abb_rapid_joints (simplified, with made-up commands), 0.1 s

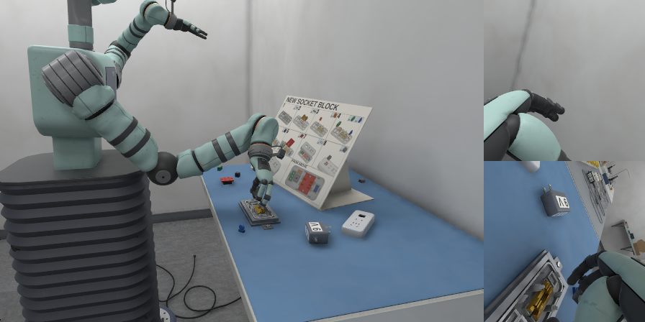R joints 39 -7 18 86 15 -165 130, 456 -308 35, -30 0 -95, 1 -100 0, 29, tips 13 11 91, 13 68 91, 6 36 62. L joints 4 104 49 130 -143 106 -73, 404 356 498, 84 -33 -42, -34 -94 7, 81, tips 13 10 103, 18 -89 104, 3 -89 105. Torso joints 286. Base. Camera 248 -1066 373, 21 94 -28, 98 -22 -1
T_ROB_R: MoveAbsJ [39.3,-7.4,18.3,86.3,15.5,-165.3,130.3], v10, fine, tool0;
T_ROB_R: g_MoveTo 29.0;
T_ROB_R: Set_thumb [13.1,10.6,90.7];
T_ROB_R: Set_index [13.1,67.9,91.4];
T_ROB_R: Set_middle [5.5,36.5,62.0];
T_ROB_L: MoveAbsJ [4.1,104.1,48.9,130.1,-142.7,105.7,-72.6], v10, fine, tool0;
T_ROB_L: g_MoveTo 80.6;
T_ROB_L: Set_thumb [12.7,10.3,103.3];
T_ROB_L: Set_index [17.8,-89.0,104.3];
T_ROB_L: Set_middle [3.4,-89.5,105.3];
Set_torso [285.8];
Set_base [0.0,0.0,0.0];

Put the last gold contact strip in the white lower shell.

T_ROB_R: MoveAbsJ [42.8,-8.4,22.7,80.3,10.7,-165.2,126.7], v300, fine, tool0;
T_ROB_R: g_MoveTo 28.9;
T_ROB_R: Set_thumb [12.8,10.4,90.6];
T_ROB_R: Set_index [12.5,68.1,91.0];
T_ROB_R: Set_middle [5.5,37.1,62.5];
T_ROB_L: MoveAbsJ [4.1,104.1,49.0,130.1,-142.6,105.7,-72.6], v10, fine, tool0;
Set_base [0.0,0.1,0.0];
